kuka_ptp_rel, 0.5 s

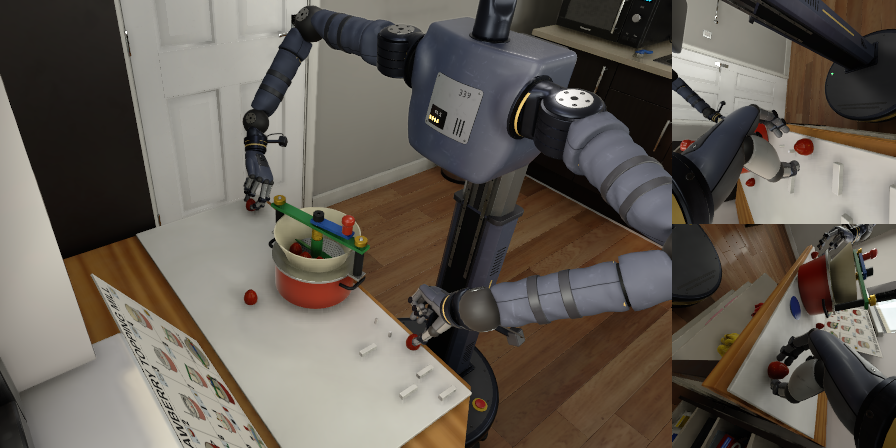R joints 83 88 -132 99 160 -29 -153, 378 -414 33, 47 0 -88, 0 100 0, 30, tips 15 24 124, 24 69 125, 6 69 125, -10 40 66, -21 40 60. L joints 77 69 -119 115 124 -38 -133, 336 201 63, 33 -34 -88, 72 70 0, 47, tips 15 -16 125, 23 -78 125, 6 -78 126, -10 -40 66, -21 -39 59. Torso joints 781. Camera 925 634 827, -51 -63 -59, -80 59 6

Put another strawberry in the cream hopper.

R: PTP_REL {A1 -0.25, A2 -0.30, A3 -0.03, A4 -0.22, A5 0.64, A6 0.10, A7 -0.55}
R: GRIP(23.5)
R: SET_thumb({thumb_x 0.0, thumb_y -0.3, thumb_z 0.1})
R: SET_index({index_x 0.1, index_y -1.8, index_z 0.2})
R: SET_middle({middle_x 0.0, middle_y -8.0, middle_z 0.0})
L: PTP_REL {A1 0.00, A2 -0.09, A3 0.02, A4 -0.07, A5 0.03, A6 -0.02, A7 0.03}
